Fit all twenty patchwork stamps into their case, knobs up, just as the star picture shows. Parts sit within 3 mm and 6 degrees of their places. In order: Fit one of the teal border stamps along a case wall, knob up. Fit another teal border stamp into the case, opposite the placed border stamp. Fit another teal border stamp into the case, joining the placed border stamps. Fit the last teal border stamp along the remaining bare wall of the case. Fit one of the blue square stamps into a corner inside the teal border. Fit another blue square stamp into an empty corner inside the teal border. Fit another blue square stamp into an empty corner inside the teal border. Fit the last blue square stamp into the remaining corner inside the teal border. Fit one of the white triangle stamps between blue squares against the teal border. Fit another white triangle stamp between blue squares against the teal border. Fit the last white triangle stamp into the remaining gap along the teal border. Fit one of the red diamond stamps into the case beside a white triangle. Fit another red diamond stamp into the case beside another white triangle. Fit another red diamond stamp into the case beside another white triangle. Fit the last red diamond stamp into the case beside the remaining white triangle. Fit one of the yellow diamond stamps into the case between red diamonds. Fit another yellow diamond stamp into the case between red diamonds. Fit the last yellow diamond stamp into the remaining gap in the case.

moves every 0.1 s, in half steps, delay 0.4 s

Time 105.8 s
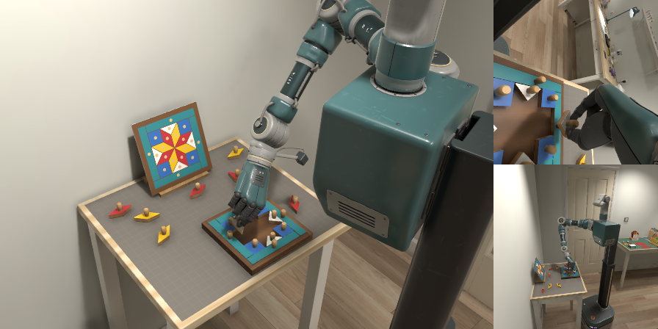C537 R502710475457590494508498400003t515533624i516557626m506545565r490542558l479541553e557603535

R501512496503494504500
R503526492505490505500
R501530494
R501528496
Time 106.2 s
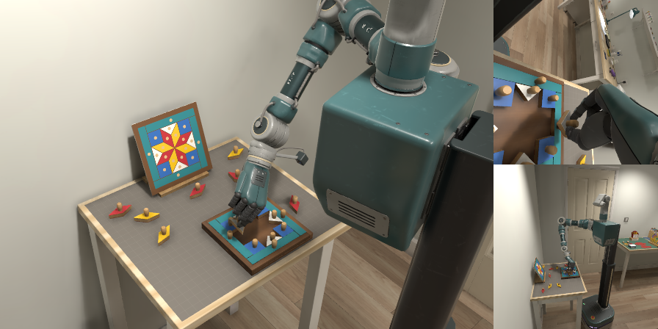C537 R503710475457590494509498400003t515533624i516557626m506545565r490542558l479541553e557603535

R502524498
R500520498
R499518496
R497514496500498500500
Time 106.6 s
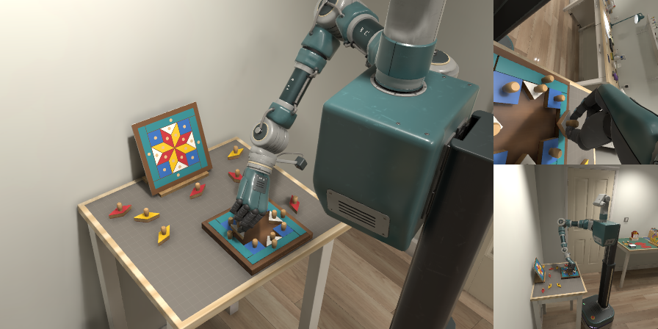C537 R503714474455589494513500401003t515533624i516557626m506545565r490542558l479541553e555606535

R499508496
R499502496
hold
hold
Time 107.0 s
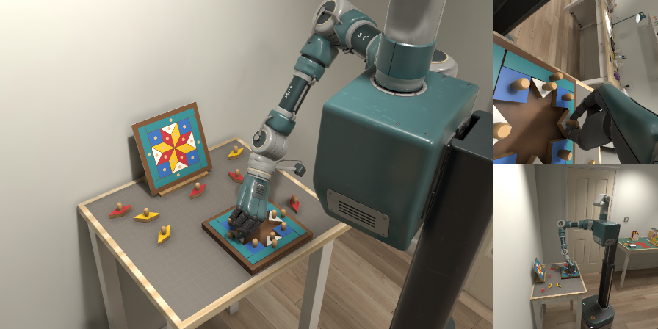C537 R503719474455589494513500401003t515533624i516557626m506545565r490542558l479541553e555611534

hold
R499500496499502504500
R499500496497502507500
hold
